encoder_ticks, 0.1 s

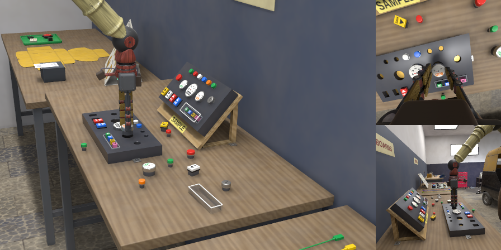R joints 15 25 31 83 0 42 15, 624 -156 945, 0 0 -100, -51 -86 0, 40. Torso joints 279. Camera -248 -1361 1545, 64 67 -38, 73 -68 2
2218,2330,2399,2987,2054,2522,2222,40,279

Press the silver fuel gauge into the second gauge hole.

2218,2328,2399,2989,2054,2521,2222,1,279
